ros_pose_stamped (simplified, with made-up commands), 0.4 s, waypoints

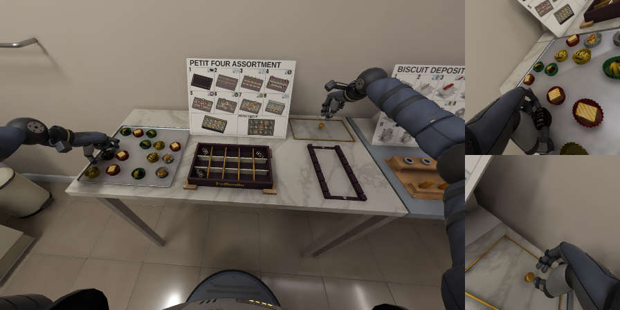R 741 -377 77, 1 0 -100, 100 -3 1, 14, tips 15 32 124, 24 62 125, 7 61 125, -10 40 66, -21 39 59. L 534 500 9, 0 0 -100, -89 46 0, 24, tips 16 -20 106, 17 -74 107, 6 -44 71, -10 -40 63, -21 -40 56. Base. Head 2 48. Camera 129 3 486, 67 3 -74, 4 -100 0
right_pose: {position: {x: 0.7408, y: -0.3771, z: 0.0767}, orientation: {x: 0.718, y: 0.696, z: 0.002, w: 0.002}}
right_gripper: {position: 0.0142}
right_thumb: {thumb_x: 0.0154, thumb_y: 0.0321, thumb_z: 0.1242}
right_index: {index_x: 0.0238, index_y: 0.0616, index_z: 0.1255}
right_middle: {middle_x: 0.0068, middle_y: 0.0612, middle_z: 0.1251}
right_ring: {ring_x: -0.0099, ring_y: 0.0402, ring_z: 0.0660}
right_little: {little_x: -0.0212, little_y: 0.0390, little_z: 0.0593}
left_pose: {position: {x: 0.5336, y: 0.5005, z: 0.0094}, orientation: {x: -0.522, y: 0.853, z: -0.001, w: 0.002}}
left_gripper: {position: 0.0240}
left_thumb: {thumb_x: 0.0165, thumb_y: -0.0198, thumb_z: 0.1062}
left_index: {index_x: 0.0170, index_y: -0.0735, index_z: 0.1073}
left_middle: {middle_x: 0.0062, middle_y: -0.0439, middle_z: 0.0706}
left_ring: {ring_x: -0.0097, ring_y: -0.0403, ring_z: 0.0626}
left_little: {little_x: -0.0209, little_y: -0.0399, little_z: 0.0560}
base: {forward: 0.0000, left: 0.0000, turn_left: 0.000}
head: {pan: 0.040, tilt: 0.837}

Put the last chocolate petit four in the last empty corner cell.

right_pose: {position: {x: 0.7411, y: -0.3772, z: 0.0767}, orientation: {x: 0.716, y: 0.698, z: 0.002, w: 0.001}}
right_gripper: {position: 0.0140}
right_thumb: {thumb_x: 0.0154, thumb_y: 0.0320, thumb_z: 0.1242}
right_index: {index_x: 0.0244, index_y: 0.0619, index_z: 0.1258}
right_ring: {ring_x: -0.0100, ring_y: 0.0401, ring_z: 0.0649}
right_little: {little_x: -0.0210, little_y: 0.0390, little_z: 0.0593}
left_pose: {position: {x: 0.5312, y: 0.4888, z: 0.0421}, orientation: {x: -0.518, y: 0.855, z: 0.000, w: 0.002}}
left_gripper: {position: 0.0091}
left_thumb: {thumb_x: 0.0166, thumb_y: -0.0229, thumb_z: 0.1054}
left_index: {index_x: 0.0176, index_y: -0.0699, index_z: 0.1064}
left_middle: {middle_x: 0.0062, middle_y: -0.0440, middle_z: 0.0665}
left_ring: {ring_x: -0.0097, ring_y: -0.0403, ring_z: 0.0586}
left_little: {little_x: -0.0209, little_y: -0.0402, little_z: 0.0532}
